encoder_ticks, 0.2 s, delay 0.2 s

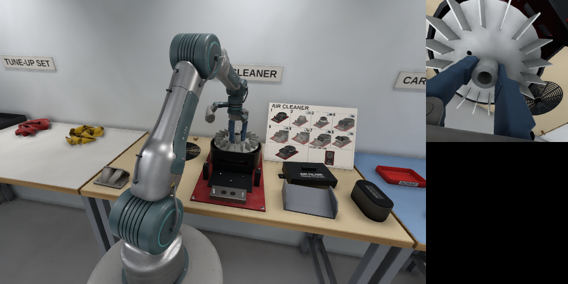R joints 42 30 87 0 64 -37, 471 -393 121, -1 1 -100, 7 100 1, 38. Torso joints 108. Base. Camera -322 -41 536, 85 -27 -45, -29 -96 2
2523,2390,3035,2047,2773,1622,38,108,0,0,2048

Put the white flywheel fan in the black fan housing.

2522,2395,3045,2046,2757,1623,1,108,0,0,2048
